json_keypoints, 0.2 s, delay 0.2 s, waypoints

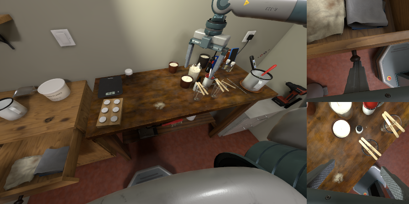R 517 -358 375, 0 0 -100, -86 -50 0, 128. L 198 561 55, 22 -17 -96, -4 -99 16, 0. Base. Head -14 50. Camera 126 -19 676, 62 -16 -77, -25 -97 0
{"right": {"points": [517.5, -357.4, 495.3, 581.2, -320.4, 375.2, 453.3, -394.8, 375.5]}, "left": {"points": [171.4, 581.1, 170.4, 197.7, 551.0, 56.8, 198.5, 570.7, 53.5]}, "base": [0.0, 0.0, 0.000], "head": [-0.251, 0.878]}

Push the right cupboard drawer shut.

{"right": {"points": [517.6, -357.3, 495.3, 581.8, -320.7, 375.2, 453.1, -393.8, 375.4]}, "left": {"points": [226.4, 574.3, 168.5, 262.1, 550.7, 56.0, 262.7, 570.6, 53.8]}, "base": [0.1, -0.1, 0.000], "head": [-0.251, 0.877]}
